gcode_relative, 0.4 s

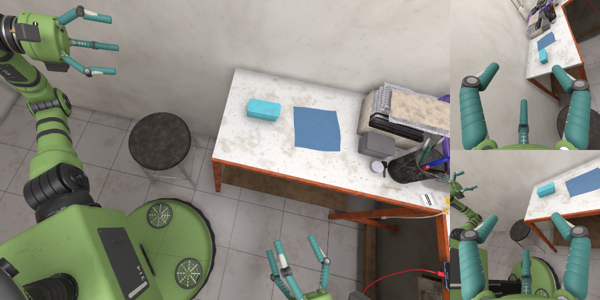R 435 -148 218, 30 91 -27, 95 -32 -2, 95. L 336 375 319, 88 -39 -28, -46 -86 -22, 95. Camera 341 -47 679, 19 27 -94, 85 -53 2

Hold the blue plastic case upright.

T1 G91 G1 X23.7 Y29.3 Z-14.6 A-2.4 B2.4 C4.2 S89.2
T2 G91 G1 X73.8 Y-20.9 Z-61.1 A0.9 B-2.6 C-10.3 S87.5
